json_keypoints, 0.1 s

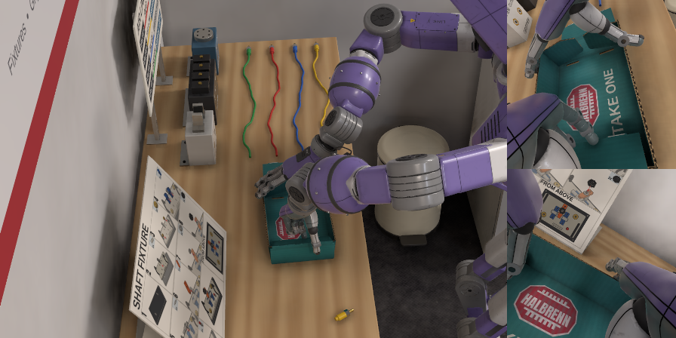R 538 75 42, 0 12 -99, 98 20 2, 96, tips 17 -37 105, 27 143 97, 5 145 109, -17 145 97. L 501 225 57, -20 27 -94, -56 76 33, 42, tips 15 -5 123, 24 -83 125, 5 -40 64, -10 -38 59. Base. Camera 334 1500 1498, 16 -71 -68, -99 -16 -6
{"right": {"points": [538.3, 60.7, 161.1, 481.5, 62.9, 40.6, 595.1, 86.2, 43.2], "thumb": [16.8, -37.4, 105.2], "index": [26.6, 143.2, 96.8], "middle": [4.5, 145.2, 109.1], "ring": [-17.4, 144.8, 97.3]}, "left": {"points": [524.4, 192.6, 170.4, 483.3, 248.2, 67.6, 517.8, 201.3, 46.9], "thumb": [14.9, -4.8, 123.1], "index": [24.1, -83.0, 125.1], "middle": [5.3, -40.2, 63.9], "ring": [-9.8, -37.6, 58.7]}, "base": [0.0, 0.0, 0.000]}

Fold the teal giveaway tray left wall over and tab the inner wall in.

{"right": {"points": [535.1, 58.9, 144.9, 483.7, 61.2, 21.9, 597.1, 84.1, 29.6], "thumb": [14.7, -36.6, 105.6], "index": [26.5, 143.2, 96.8], "middle": [4.4, 142.3, 111.7], "ring": [-17.5, 144.7, 97.4]}, "left": {"points": [526.5, 195.9, 163.9, 484.6, 251.3, 61.6, 518.1, 206.4, 41.0], "thumb": [14.4, -4.2, 123.1], "index": [22.9, -77.6, 125.1], "middle": [5.4, -40.3, 64.1], "ring": [-9.8, -37.6, 58.6]}, "base": [0.0, 0.1, 0.000]}
